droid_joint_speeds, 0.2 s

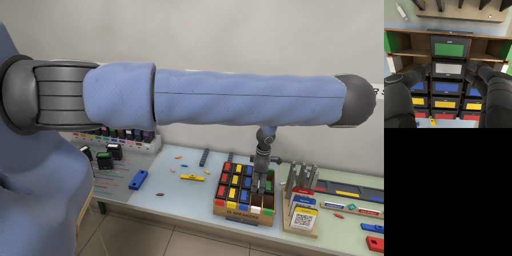R joints 66 87 -98 97 -58 -5 -68, 488 -759 105, 0 0 -100, -97 23 0, 81, tips 0 -52 177, 15 52 178, -15 52 178. Torso joints 920. Base. Camera -378 -494 923, 86 4 -51, 4 -100 -1

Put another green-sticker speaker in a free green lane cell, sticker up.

[0.00, 0.00, 0.00, 0.00, 0.00, 0.00, 0.00, 0.43, 0.000, 0.000, 0.000, 0.000, 0.000, 0.000, 0.000, 0.000, 0.000, 0.000, 0.000, 0.000, 0.00]
